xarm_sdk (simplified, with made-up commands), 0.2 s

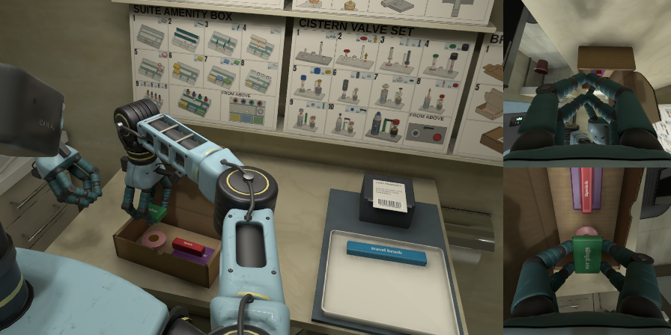R 508 84 102, 0 0 -100, -99 15 0, 34, tips 18 -25 131, 19 26 131, -19 26 131, -19 -25 131. L 481 207 133, -11 -69 -71, 99 -15 -1, 0, tips 18 6 130, 19 -7 130, -19 -6 130, -19 7 130. Base. Camera -146 -289 690, 82 18 -55, 24 -97 2
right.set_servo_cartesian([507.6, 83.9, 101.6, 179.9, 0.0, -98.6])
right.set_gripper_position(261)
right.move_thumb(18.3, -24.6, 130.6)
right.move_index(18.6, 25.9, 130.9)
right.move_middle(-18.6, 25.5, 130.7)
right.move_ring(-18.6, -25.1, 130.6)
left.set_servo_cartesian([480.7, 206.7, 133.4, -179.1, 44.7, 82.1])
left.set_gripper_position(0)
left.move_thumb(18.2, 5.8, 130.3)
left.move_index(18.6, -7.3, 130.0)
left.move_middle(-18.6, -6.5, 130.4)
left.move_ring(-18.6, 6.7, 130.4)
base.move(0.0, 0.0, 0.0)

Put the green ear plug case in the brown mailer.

right.set_servo_cartesian([508.0, 84.1, 87.0, 179.9, 0.0, -98.5])
right.set_gripper_position(151)
right.move_thumb(18.3, -11.9, 127.1)
right.move_index(18.6, 5.9, 125.0)
right.move_middle(-18.6, 5.8, 124.8)
right.move_ring(-18.6, -6.4, 124.8)
left.move_thumb(18.2, 4.0, 129.9)
left.move_index(18.6, -3.2, 129.1)
left.move_middle(-18.6, -3.4, 129.4)
left.move_ring(-18.6, 3.4, 128.6)
base.move(-0.1, -0.1, 0.0)
